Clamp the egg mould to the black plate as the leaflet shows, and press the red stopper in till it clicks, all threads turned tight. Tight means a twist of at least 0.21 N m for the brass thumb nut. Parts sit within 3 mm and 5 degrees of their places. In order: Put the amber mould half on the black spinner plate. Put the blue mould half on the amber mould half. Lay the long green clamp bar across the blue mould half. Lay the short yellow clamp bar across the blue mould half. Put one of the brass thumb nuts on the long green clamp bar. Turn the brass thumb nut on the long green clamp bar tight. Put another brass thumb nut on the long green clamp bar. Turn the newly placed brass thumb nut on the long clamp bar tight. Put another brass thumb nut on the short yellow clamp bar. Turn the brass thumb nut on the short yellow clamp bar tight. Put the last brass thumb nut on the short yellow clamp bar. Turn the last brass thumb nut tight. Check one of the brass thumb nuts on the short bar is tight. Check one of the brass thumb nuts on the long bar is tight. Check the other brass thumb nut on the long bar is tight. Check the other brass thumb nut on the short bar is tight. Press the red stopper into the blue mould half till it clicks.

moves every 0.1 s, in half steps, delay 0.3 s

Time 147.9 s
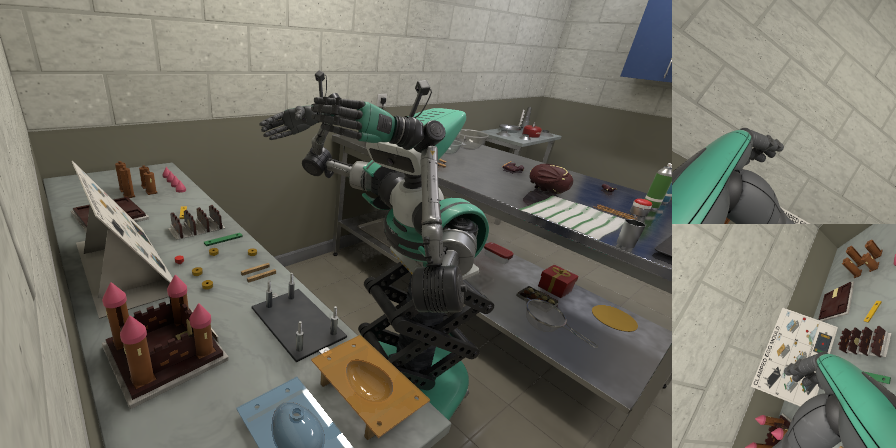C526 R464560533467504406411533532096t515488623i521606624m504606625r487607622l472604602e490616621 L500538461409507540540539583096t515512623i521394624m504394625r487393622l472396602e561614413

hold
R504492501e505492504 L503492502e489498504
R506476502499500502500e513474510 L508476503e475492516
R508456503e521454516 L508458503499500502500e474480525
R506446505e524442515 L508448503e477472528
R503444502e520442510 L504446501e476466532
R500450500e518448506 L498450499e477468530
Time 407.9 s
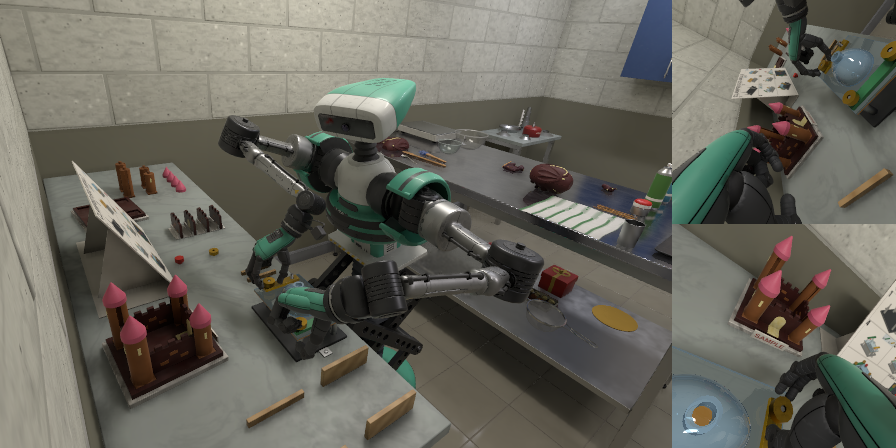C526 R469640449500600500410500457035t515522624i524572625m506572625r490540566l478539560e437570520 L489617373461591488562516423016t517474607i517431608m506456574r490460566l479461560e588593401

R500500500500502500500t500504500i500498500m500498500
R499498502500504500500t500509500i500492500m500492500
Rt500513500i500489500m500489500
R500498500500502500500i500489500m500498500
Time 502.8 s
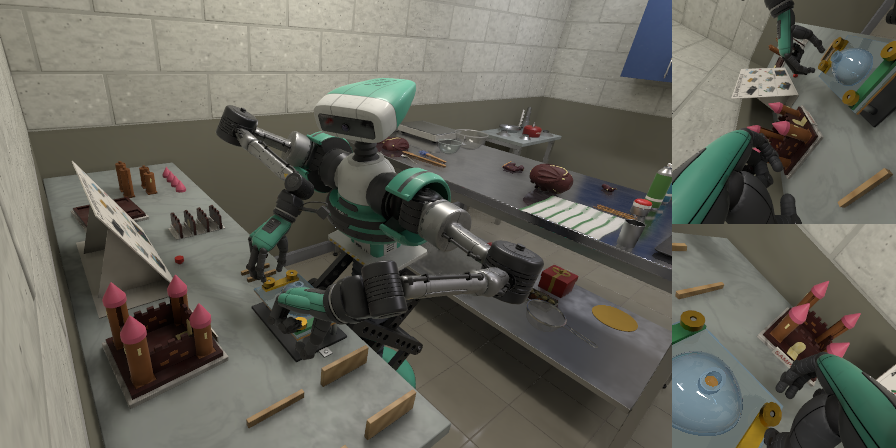C526 R469634449500600500433500426041t515519624i524575625m507576625r490540566l479539559e433566532 L489617372461591488562516423016t517474607i517431608m506456574r490460566l479461560e588594401

R502528501500502500500t500505500i500498500m500498500
R502516501t500499500i500499500m500499500
hold
R499500502t500497500i500501500m500501500
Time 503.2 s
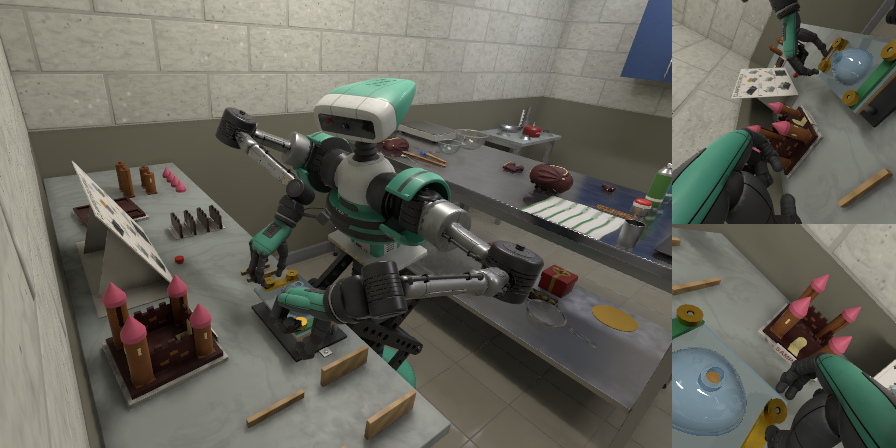C526 R469638450500600499430499428037t515522624i524574625m507574625r490540566l479539559e433568531 L489617373461591488562516423016t517474607i517431608m506456574r490460566l479461560e588594401

hold
R500500500
hold
Rt500505500i500495500m500494500
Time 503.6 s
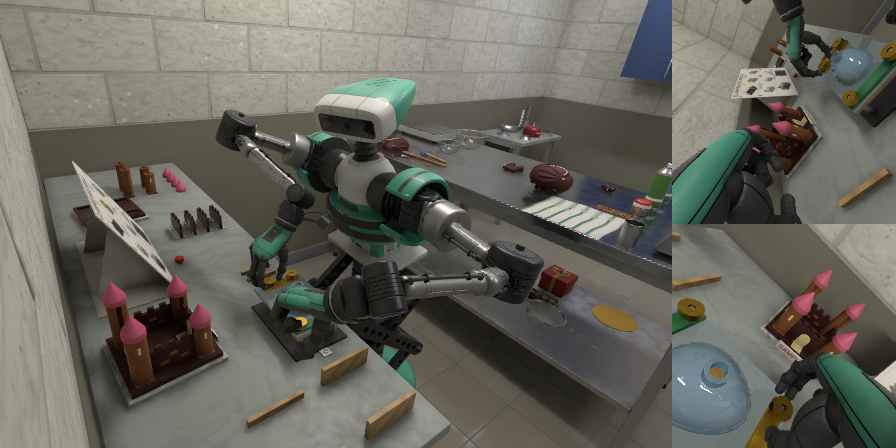C526 R469640450500600499430500428038t515521624i524573625m507573625r490540566l479539559e432569530 L489617373461591488562516423016t517474607i517431608m506456574r490460566l479461560e588594401

Rt500511500i500490500m500489500
R500498500500502500500t500511500i500489500m500488500
Rt500510500i500489500m500501499
Rt501508498i499497499m499494497r500500499
R503500502500502500500t503525490i498490496m499486494r500500497l500500498
R500500503500504500500t504529487i497487494m499482493
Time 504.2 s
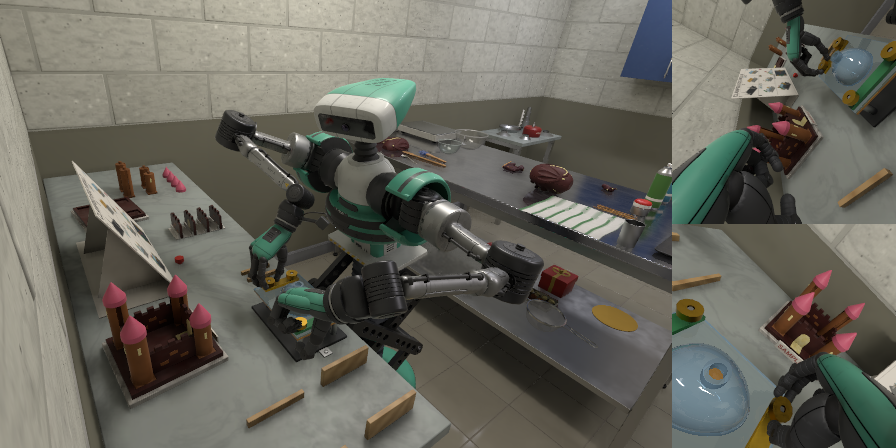C526 R469640449500600499430500429024t515528624i524566625m507568626r490540566l479539559e432569530 L489617372461591488562516423016t517474607i517431608m506456574r490460566l479461560e588594401

R499500502500506500500t504529487i497485494r500500497l501500497
R500498500500510500500t504532485i497484494m499480491r500500497
R500498503500514500500t505535482i497482493m499478490l501501497
R499498502500520500500t506537481m499477490r500500497
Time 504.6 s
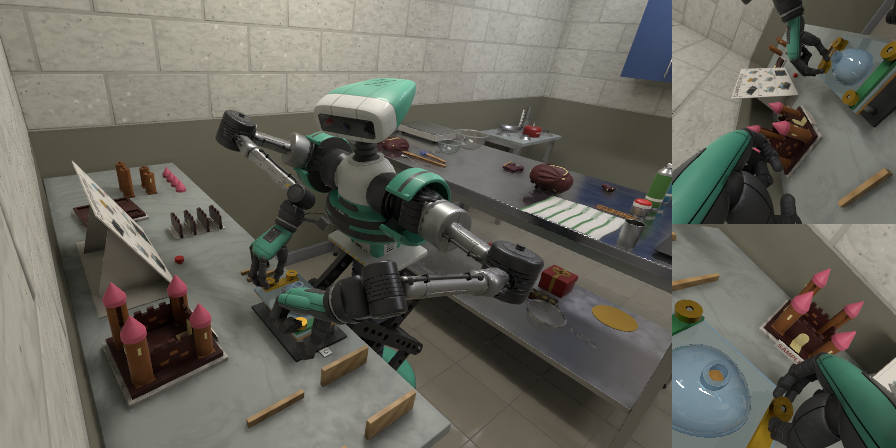C526 R469640450500600499429500430021t515531624i524565625m506568625r490540563l479539558e433569530 L489617372461591488562516423016t517474607i517431608m506456574r490460566l479461560e588594401

R500498500500528500500m499477489l500500498e515494476
R500498500500532500500r500500497l500500498
R500498500500532500500
R500498500500530500500
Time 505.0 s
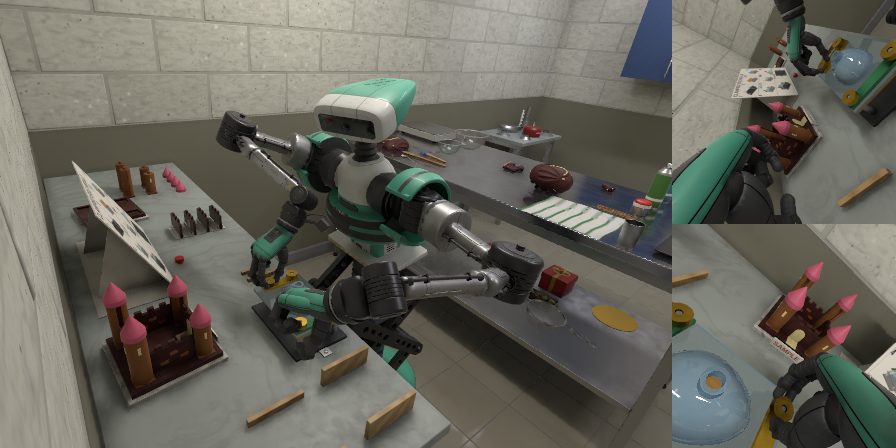C526 R469640449500600499422500437020t514531623i525564624m507568625r491540560l479540555e434569527 L489617372461591488562516423016t517474607i517431608m506456574r490460566l479461560e588594401

R500498500500530500500t511537481m496476489r499501499l500501499
R500498500500532500500e519498474
R500498500500532500500
R500496500500532500500t514537481m496475489r500501499l500501499
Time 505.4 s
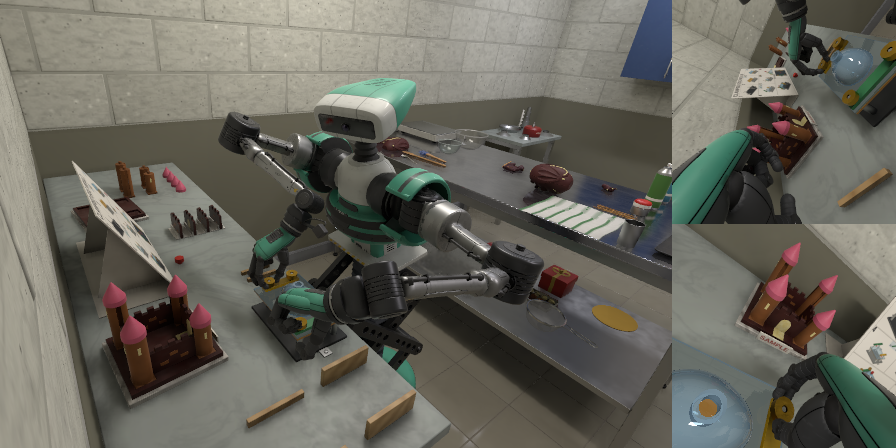C526 R469640449500600499410500456020t510531623i525563624m510569625r491540558l479540553e437568521 L489617372461591488562516423016t517474607i517431608m506456574r490460566l479461560e588594401

R500496500500532500500
R499498502500532500500
R500496500500532500500t516537480r500502499
R500496500500524500500
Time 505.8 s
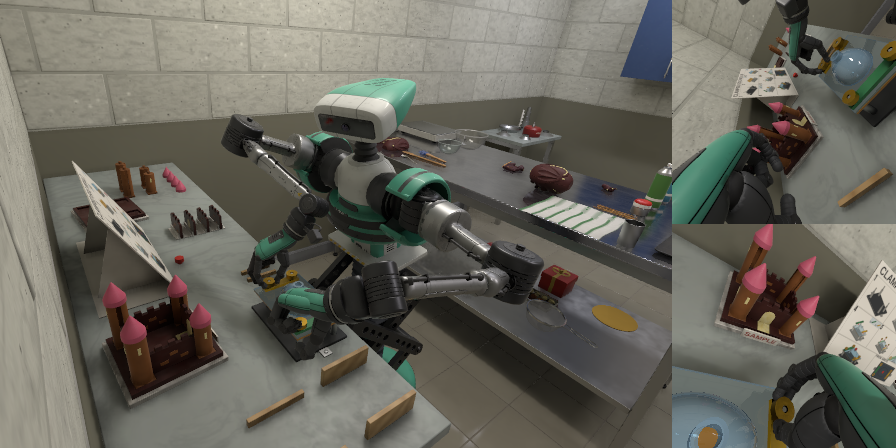C526 R469640449500600499402500478019t509531623i525562624m508569625r490541557l479541552e441569516 L489617372461591488562516423016t517474607i517431608m506456574r490460566l479461560e588594401

R500496500500512500500
hold
Rt517537480i496483493
hold
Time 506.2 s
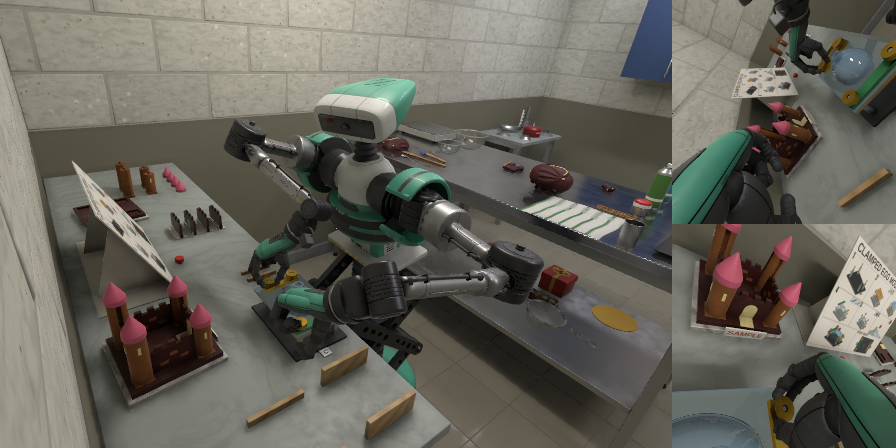C526 R469641449500600500400500499019t509532623i525562624m506569625r490543556l478541551e443570512 L489617372461591488562516423016t517474607i517431608m506456574r490460566l479461560e588594401

hold
Rt518538480m499475488
R499494502
hold
R500494500t518538479m502477489
hold
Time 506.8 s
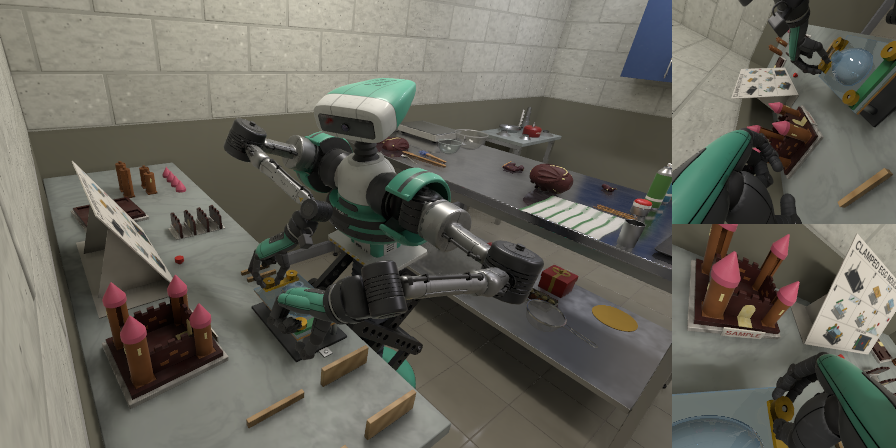C526 R469640449500600500400500499019t510532623i525563624m504568625r490543556l478541551e443570512 L489617372461591488562516423016t517474607i517431608m506456574r490460566l479461560e588594401

Rt518538479i495482492
Rt514530487i496486495m499482493
Rt504511497i498495498m499494498
R501494498t499500500i501500500m499500500
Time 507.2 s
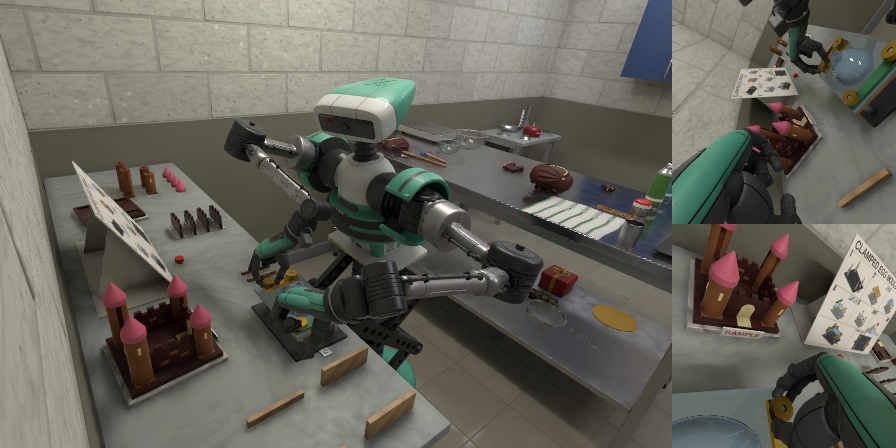C526 R469640449500600500400500500019t512531623i526563624m507568625r490543556l478541551e443570512 L489617373461591488562516423016t517474607i517431608m506456574r490460566l479461560e588594401

Rt499499500i501501500m500501500
Rt501499500i500501500m500501500
Rt501499500i500502500m500502500
Rt501494499i500506500m500505499r500499501l500499501
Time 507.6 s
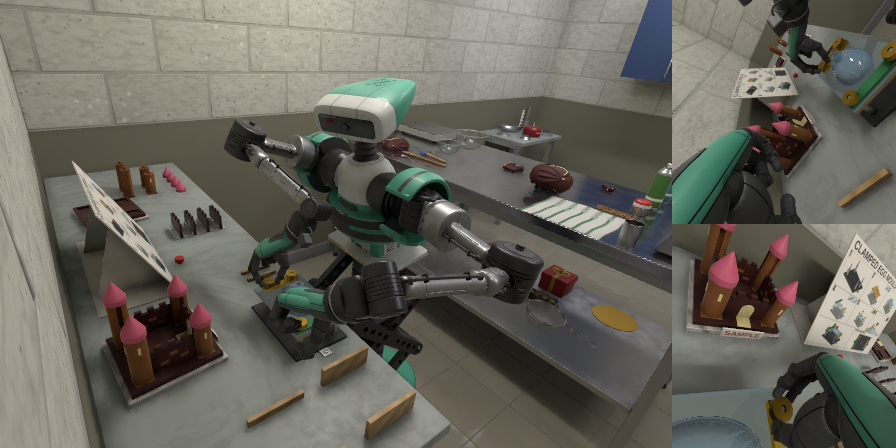C526 R469640449500600500400500500023t511529624i526565625m505569626r490543556l478541551e443570512 L489617372461591488562516423016t517474607i517431608m506456574r490460566l479461560e588593401

Rt503489500i499510500m500510499r500499502l500499504
Rt503491501m501506500r500498506l500499503
Ri498504501m501501500r500499504l501499506
Rt501499501m501497500r500499507
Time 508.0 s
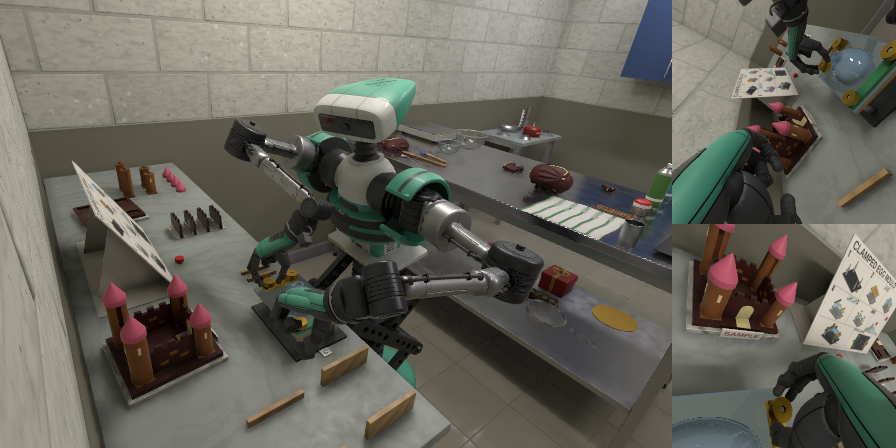C526 R469640449500600500400500500031t512525623i526569625m505573625r490543556l478541552e443570512 L489617372461591488562516423016t517474607i517431608m506456574r490460566l479461560e588593401

Rm500497500r500499505l501499504
Rr500499503l500500502
Rr500500502l500500501
Rt501500500
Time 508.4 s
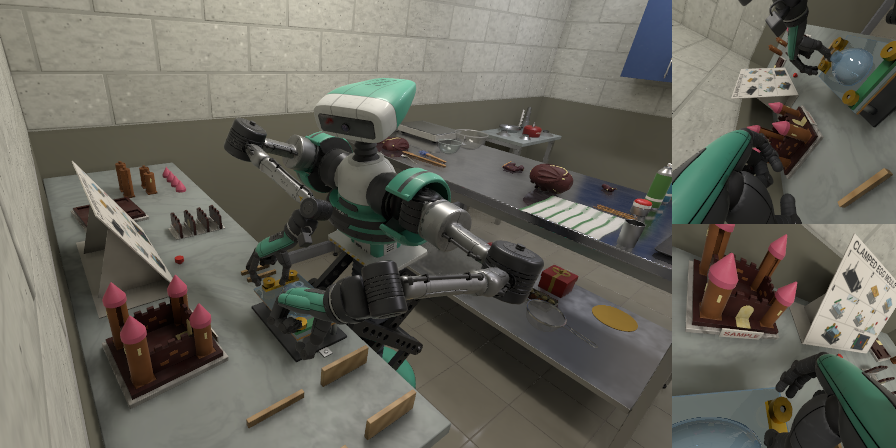C526 R469640449500600500400500501043t514518624i524575626m506576625r490541563l479539558e443570512 L489617372461591488562516423016t517474607i517431608m506456574r490460566l479461560e588594401

hold
hold
R500500500
R500502500
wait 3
R503470500499496502500
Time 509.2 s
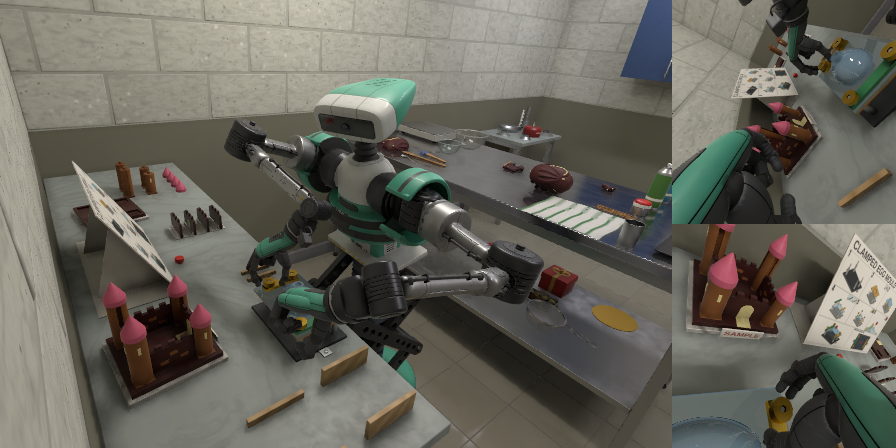C526 R469640449500600500400500501042t515518625i524575626m506575625r490541566l479539559e443570512 L489617373461591488562516423016t517474607i517431608m506456574r490460566l479461560e588594401

R506444495498488503500e508464513
R512442484495472506500e510462513
R518456476493458510500
R522470471492450511500
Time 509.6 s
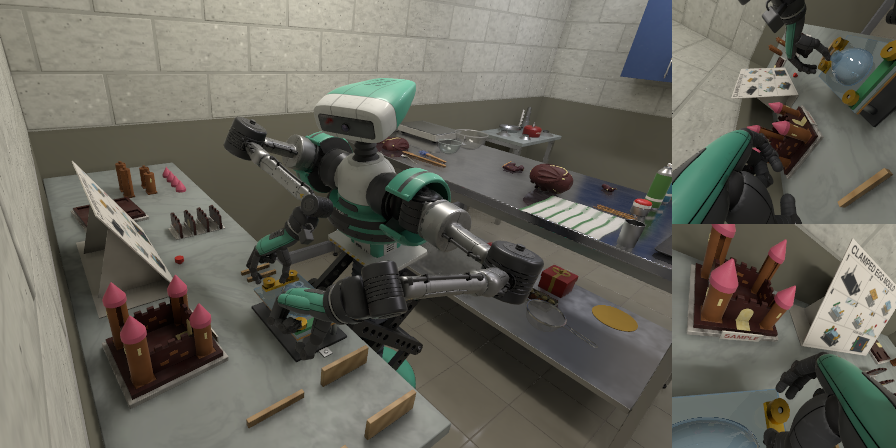C526 R469636448500600499400500498042t515518625i524575626m506575625r490541566l479539559e443569513 L489617372461591488562516423016t517474607i517431608m506456574r490460566l479461560e588594401

R522480467491446508500
R522484467494446505500
R522486467495446504500
R524488468494444501500e484500521
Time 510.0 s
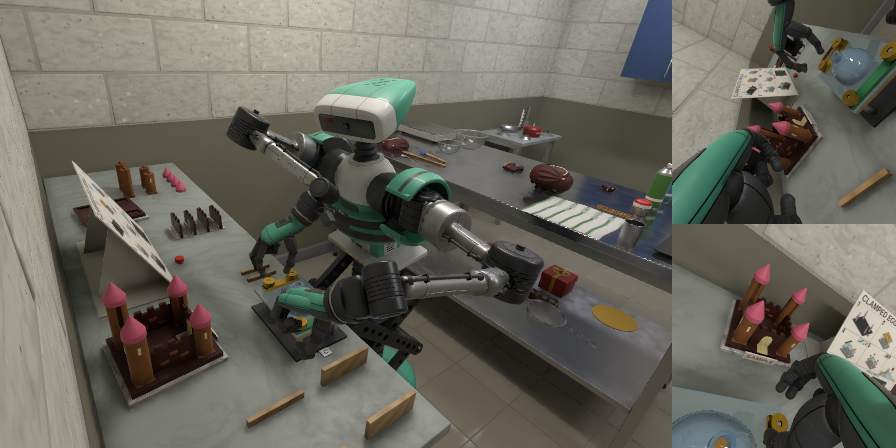C526 R473627443494600493406492467042t515518625i524575626m506575625r490541566l479539559e444563516 L489617373461591488562516423016t517474607i517431608m506456574r490460566l479461560e588594401

R522490467496444499500
R521492466498446499500
R522494464500446500500
R523496462501446498500
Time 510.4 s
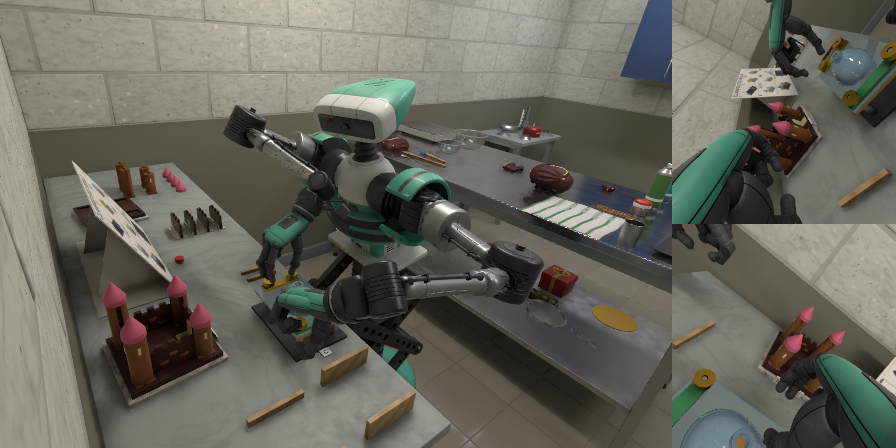C526 R478624435495599487428487432042t515518625i524575626m506575625r490541566l479539559e442563519 L489617373461591488562516423016t517474607i517431608m506456574r490460566l479461560e588594401

R522498464502446497500e489520502
R522500464504446498500
R522502464506446502500
R523506462508446503500
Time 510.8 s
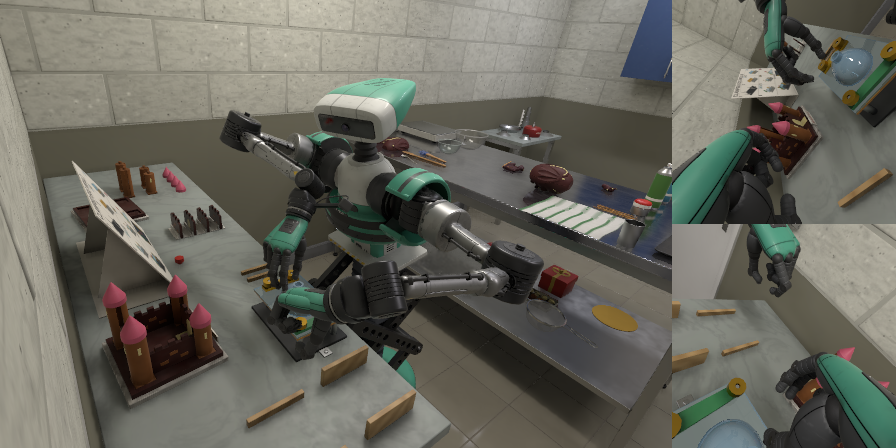C526 R483623427501599487461488409042t515518625i524575626m506575625r490541566l479539559e438567521 L489617372461591488562516423016t517474607i517431608m506456574r490460566l479461560e588594401

R522510464510446503500
R522518467509448504500
R519528472508454506500
R514538481505468506500e516530469
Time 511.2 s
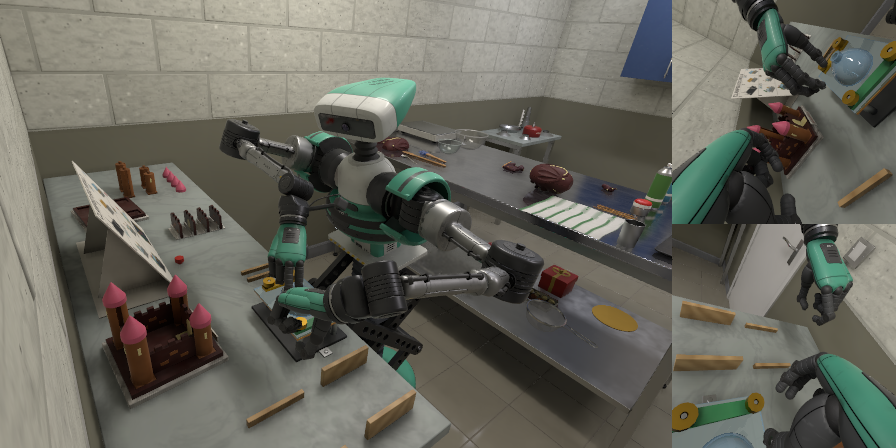C526 R488624419503600493500493400042t515518625i524575626m506575625r490541566l479539559e438572518 L489617373461591488562516423016t517474607i517431608m506456574r490460566l479461560e588593401

R508542489504480505500e510518483
R502528497e504514491
R500508500e500504500
R499502502500500500500
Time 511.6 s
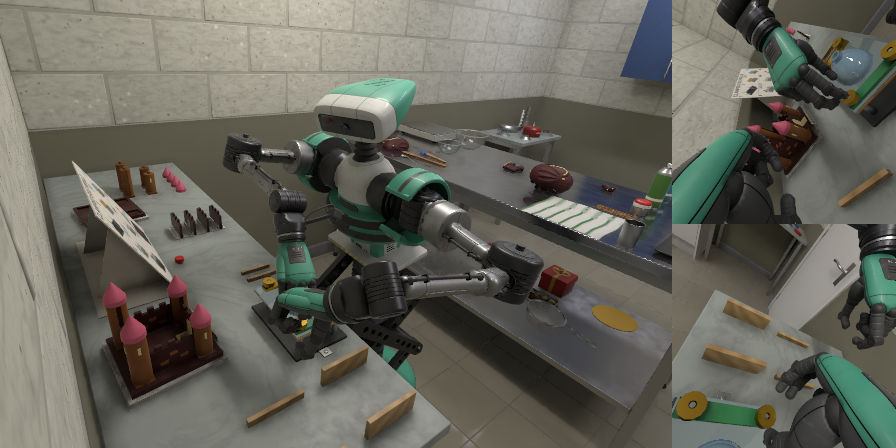C526 R491631414500600499529499404042t515518625i524575626m506575625r490541566l479539559e441579511 L489617372461591488562516423016t517474607i517431608m506456574r490460566l479461560e588594401

hold
hold
R499512502500502500500t500501500i500499500
R496526505t500506499i500497499m500497499r500500499
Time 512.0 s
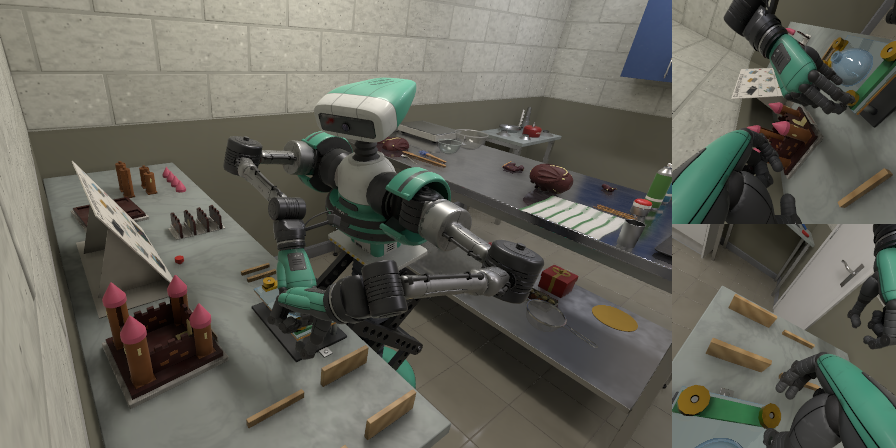C526 R491633414500600500532500405042t515518625i524575626m506575625r490541566l479539559e442581510 L489617373461591488562516423016t517474607i517431608m506456574r490460566l479461560e588593401

R496532505500502497500t500502500i500498500m500498500r500499500
R499528502m500499500
R500516500500500500500
hold
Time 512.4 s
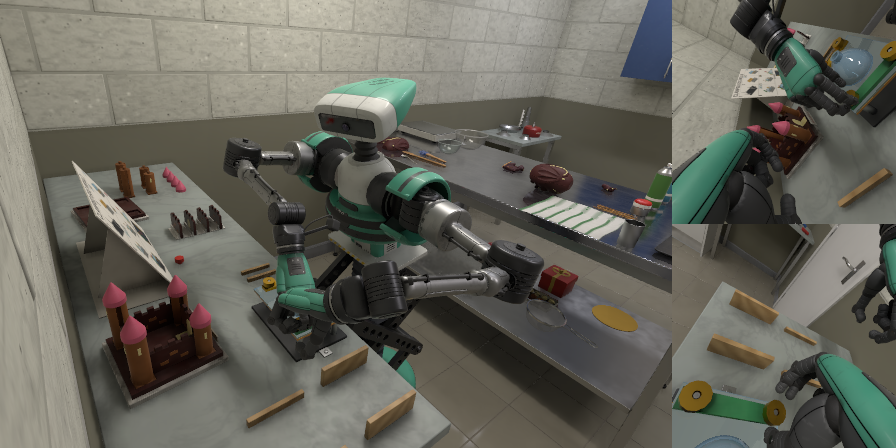C526 R490637414500600500531500405037t515521624i524573625m506574625r490541566l479539559e441582510 L489617372461591488562516423016t517474607i517431608m506456574r490460566l479461560e588593401

R502498501
Rr500501500
Rt500503500i500496500m500497500
R500500500500502500500t500509500i500491500m500492500
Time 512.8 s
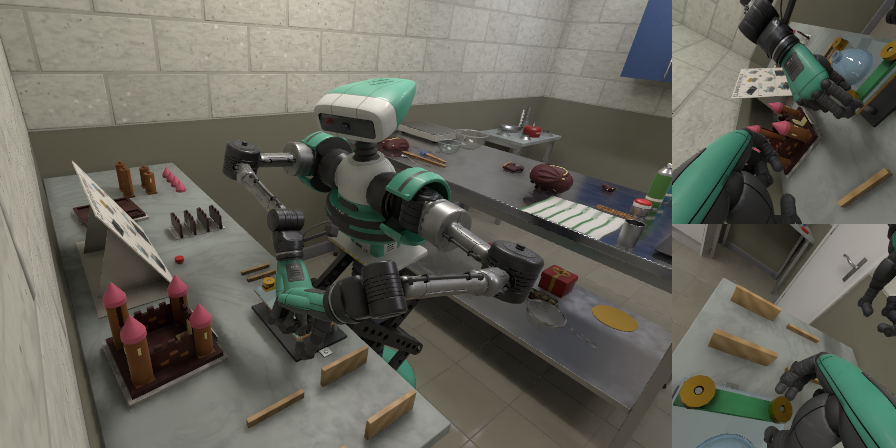C526 R490640414500600500530500405038t515520625i524573626m506573625r490540566l479539559e441584510 L489617372461591488562516423016t517474607i517431608m506456574r490460566l479461560e588593401

Rt500513500i500487500m500488500
R502498501t500512500i500494500m500488500
R500498503500502500500t501506498i499495498m500496498
Rt502524491i498488495m499489494r500500497l500500498
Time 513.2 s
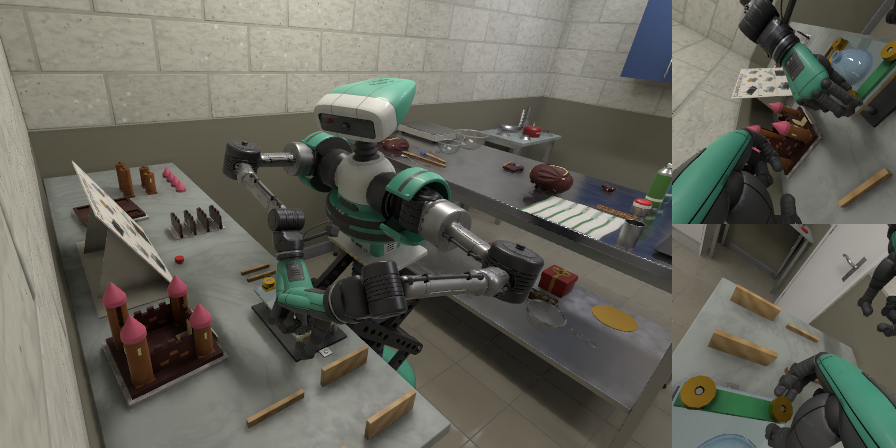C526 R490640414500600500530500404027t515526625i524567626m506569626r490540566l479539559e441584510 L489617372461591488562516423016t517474607i517431608m506456574r490460566l479461560e588593401

R500500503500502500500t505538481i497480492m499481490
R499498502500504500500t505541478i497478491m499478489r500500497l501500497
R499498502500508500500t506542478i496477491m499476488r500500497
R498498499500512500500m499475488l501501498
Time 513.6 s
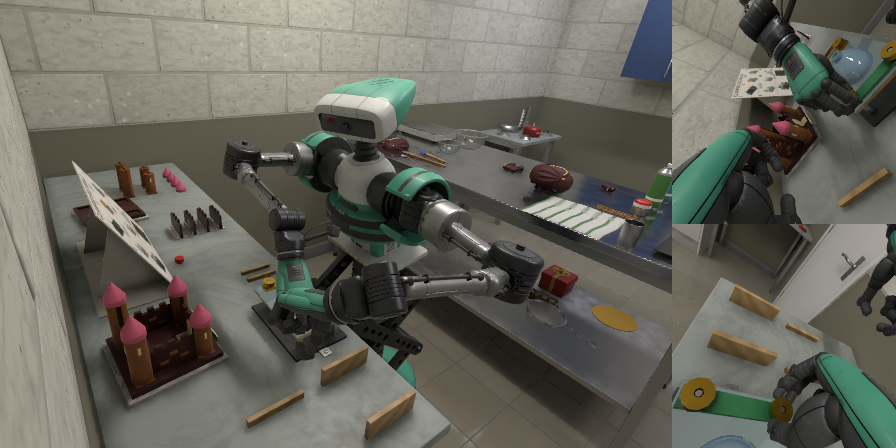C526 R491640414500600500529500404021t515530624i524564625m506567626r490541565l479539558e441584510 L489617372461591488562516423016t517474607i517431608m506456574r490460566l479461560e588593401

R498496499500518500500r500500497l500500498
R498496499499526502500r499500497l500500498e511474496
R498498499499534502500
R498498499500536500500r500501497l500501498e512488491
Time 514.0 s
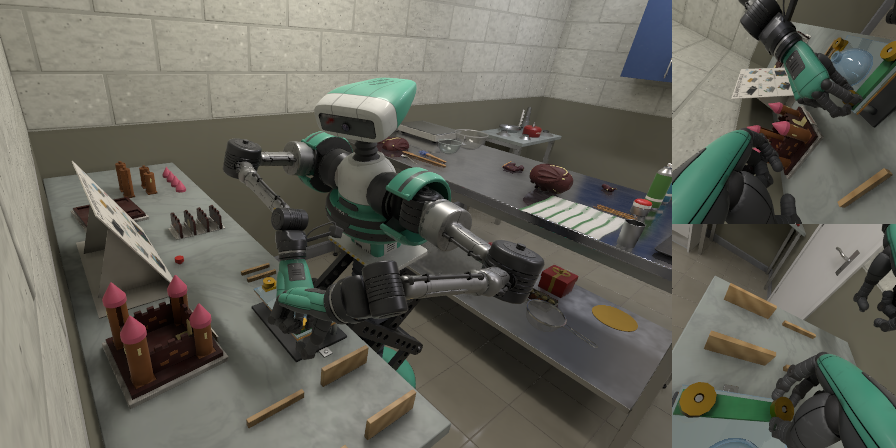C526 R491640414501600500522500403017t514531624i525562625m499564625r491540561l479540556e441583510 L489617373461591488562516423016t517474607i517431608m506456574r490460566l479461560e588593401

R498496499500538500500e508508489
R498496499500538500500e508520486
R498496499499538502500t511541478m507477488r500501498l500501498e513518482
R498496499499538502500e513522482
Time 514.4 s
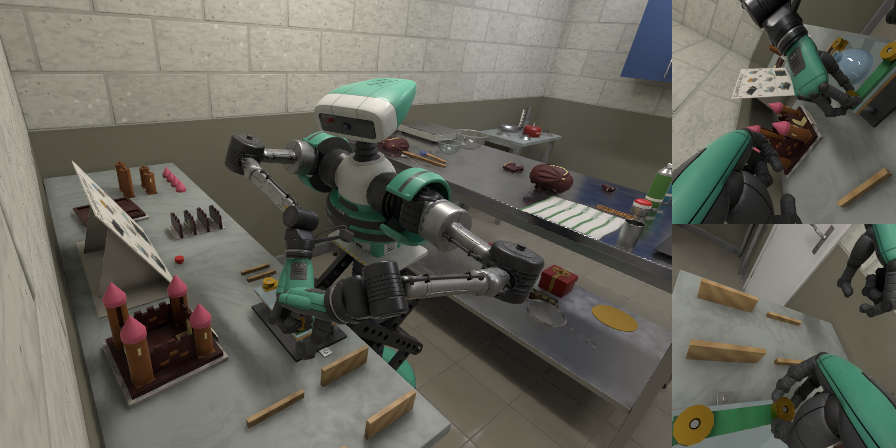C526 R492640414501600500500500400016t511531624i525561625m498565625r490541558l479540553e443579508 L489617372461591488562516423016t517474607i517431608m506456574r490460566l479461560e588593401

R498496499500534500500e513522482
R497496500500522500500m507475487r499501499
hold
Rt516541478i495481492
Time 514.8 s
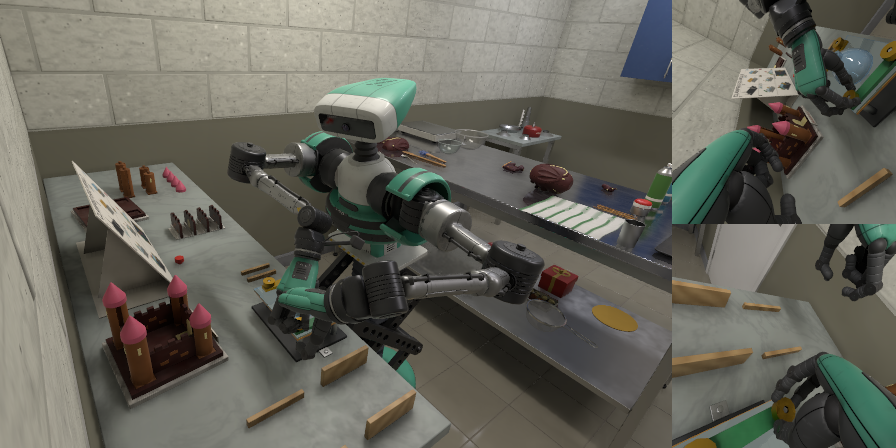C526 R492640414500600499473500404016t508531623i525559624m498566625r490542556l478541551e445584505 L489617372461591488562516423016t517474607i517431608m506456574r490460566l479461560e588593401

hold
Rt513533486i495485494m501479491
Rt504512497i498495498m501493498
Rt499499500i500500499m499500500
Rt500499500i500501500m500501500
Rt500498500i499502500m500501500
Ri499502500m500502500
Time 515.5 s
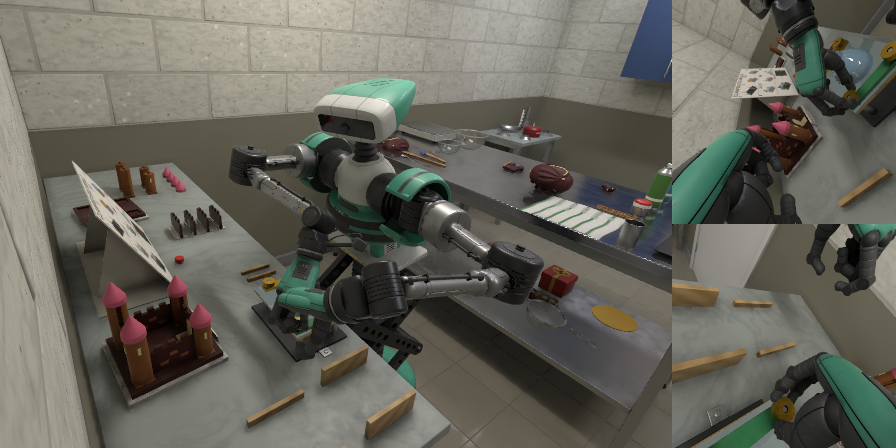C526 R492640414500600499467499406017t507531623i526559625m503568626r490543556l478542551e446585504 L489617372461591488562516423016t517474607i517431608m506456574r490460566l479461560e587594401

Rt502494500i499506500m500505500r500499502l500499501
Rt505489500i500513499m501510499
Rt506490501i498514500m502508500r500498506l501498505
Rt505495500i498507500m503503499r500499504l501499504
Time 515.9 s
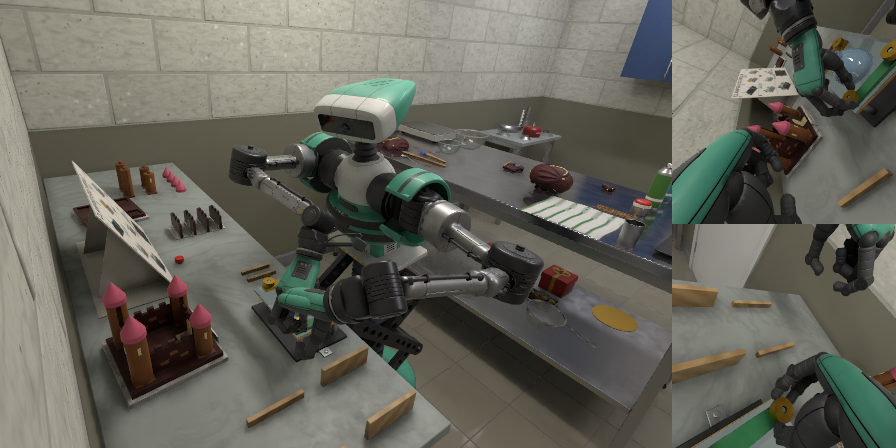C526 R491640414500600499467499406023t507528624i526563625m503570626r490543556l478542551e446585504 L489617372461591488562516423016t517474607i517431608m506456574r490460566l479461560e587594401

Ri498501501m502498500
Rt502500500m501496500r500500505l500500502
hold
Rr500500504l500500502
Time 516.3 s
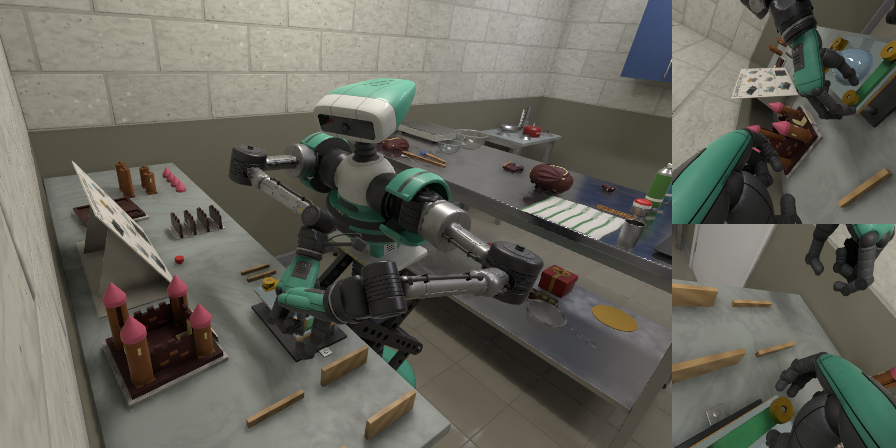C526 R491640414500600499467500406044t513518624i525576625m505579626r490540561l478539555e446585504 L489617372461591488562516423016t517474607i517431608m506456574r490460566l479461560e587594401

hold
R500494500l501500502
R502468501500498500500
R508442506500492500500
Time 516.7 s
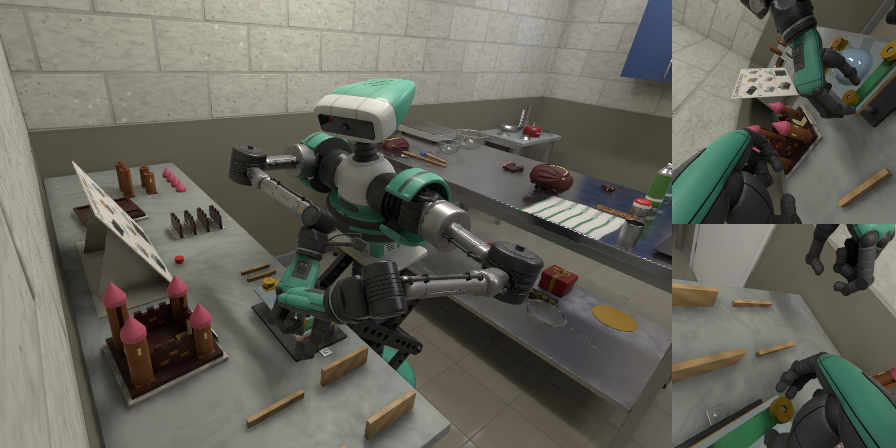C526 R491640414500600500467500406042t514518624i524575626m506575625r490540565l478539557e446585504 L489617372461591488562516423016t517474607i517431608m506456574r490460566l479461560e587594401

R524444518499474502500l500500501
R540460533497456500500
R548480539498446499500
R550496540500444500500
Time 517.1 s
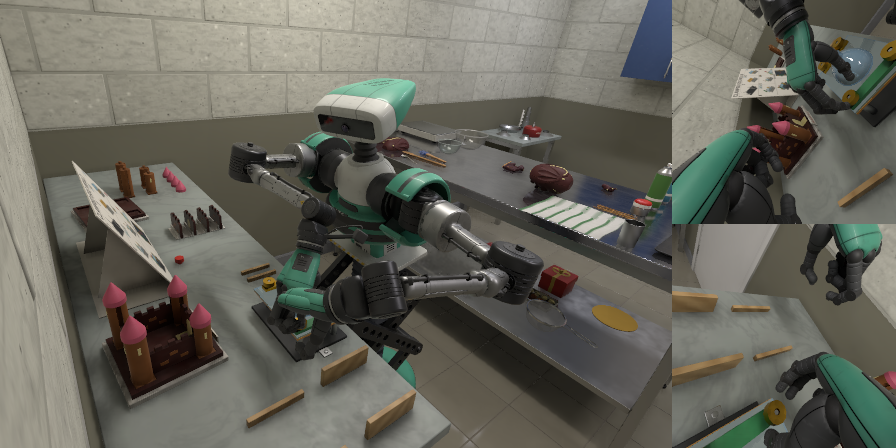C526 R492634414500600499469500405042t514518624i524575626m506575625r490540566l479539559e446583505 L489617372461591488562516423016t517474607i517431608m506456574r490460566l479461560e588594401

R550506537503446500500
R545512534503452500500e490518507
R535520526503462500500e496516502
R526524519503472500500e497518500
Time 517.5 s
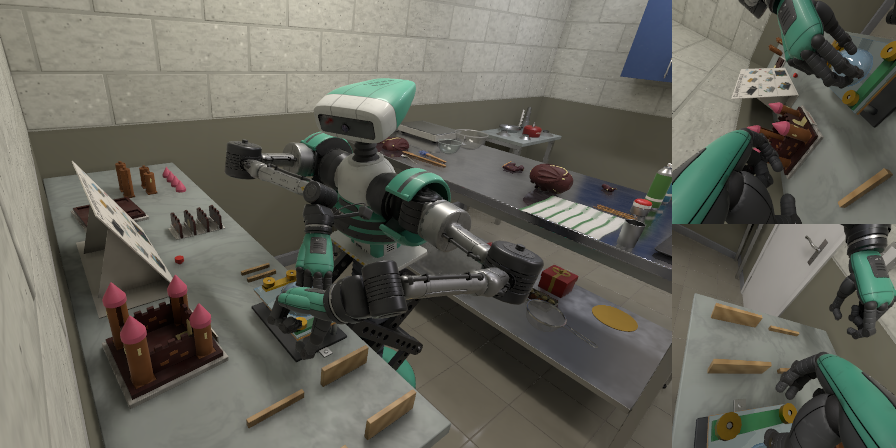C526 R502628422500600498506498400042t514518624i524575626m506575625r490540566l478539559e442584509 L489617373461591488562516423016t517474607i517431608m506456574r490460566l479461560e588594401

R514516511503484500500e501508498
Re501502498
hold
hold
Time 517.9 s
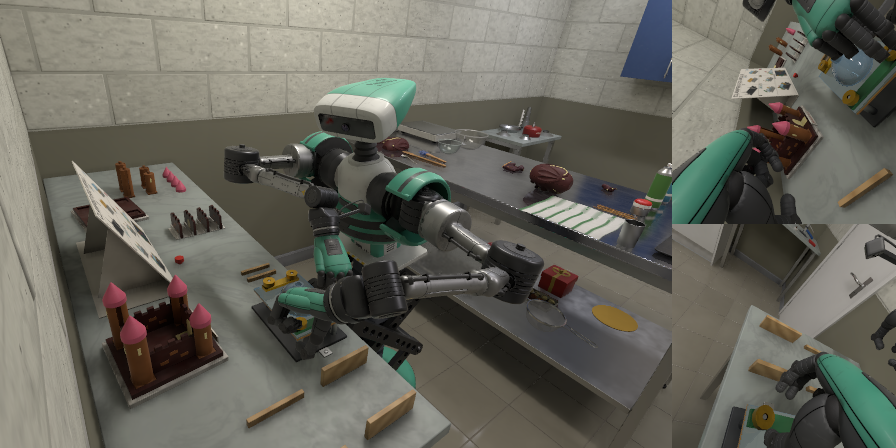C526 R510632427500600499535500406042t514518624i524575626m506575625r490540566l478539559e440587509 L489617373461591488562516423016t517474607i517431608m506456574r490460566l479461560e588593401

R496514505t501502500i500498500m500498500
R494528508t501504500i500497500
R495532506t500502500i500499500m500499500
R497528500
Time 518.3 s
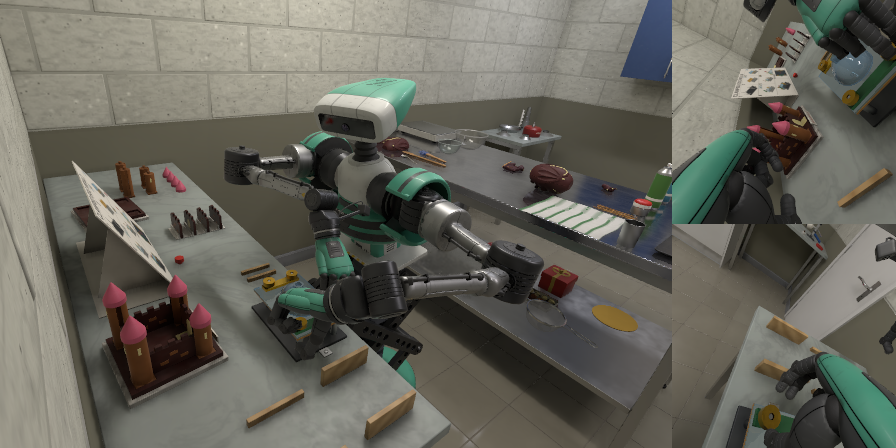C526 R510633428500600500537500407042t514518624i524575626m506575625r490540566l478539559e441588509 L489617372461591488562516423016t517474607i517431608m506456574r490460566l479461560e588593401

R500516500
hold
hold
R500500500
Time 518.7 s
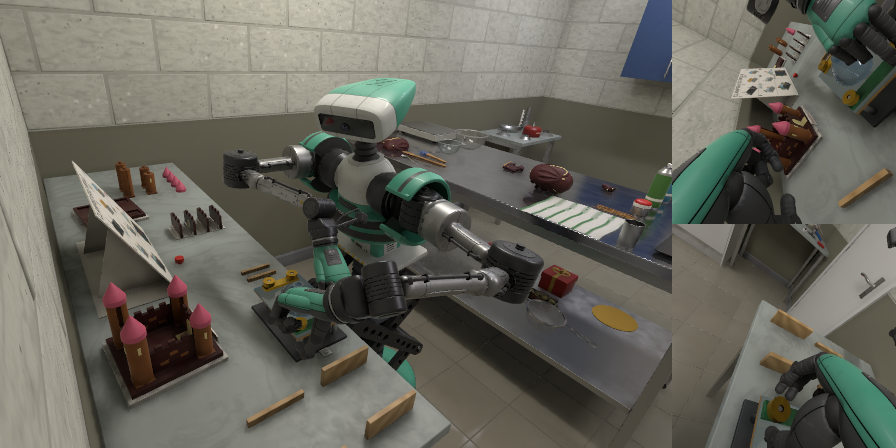C526 R509639429500600500537500407038t515521624i524573626m506573625r490540566l478539559e439591510 L489617373461591488562516423016t517474607i517431608m506456574r490460566l479461560e588593401

Rt500502500i500497500m500497500
Rt500508500i500491500m500491500
R500500500501502498500t500511500i500487500m500488500
Rt500511500i500488500
Rt500502499i499497499m500497498
